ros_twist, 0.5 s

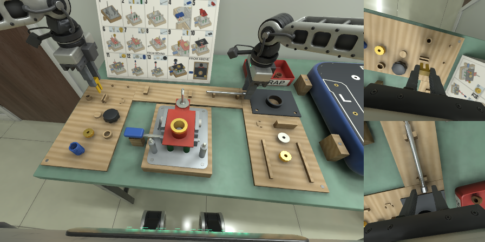R 526 -215 32, 0 0 -100, 100 -7 0, 35. L 502 290 95, -1 -1 -100, 100 -6 0, 23. Base. Head 2 55. Camera 112 2 433, 57 2 -82, 3 -100 0

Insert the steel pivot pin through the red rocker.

right_twist: {linear: {x: 0.000, y: 0.000, z: -0.018}, angular: {x: 0.00, y: 0.00, z: 0.00}}
right_gripper: {position: 0.035}
left_twist: {linear: {x: 0.000, y: 0.000, z: 0.000}, angular: {x: 0.00, y: 0.00, z: 0.00}}
left_gripper: {position: 0.000}
cmd_vel: {linear: {x: 0.000, y: 0.000}, angular: {z: 0.000}}
head: {pan: 0.00, tilt: 0.00}
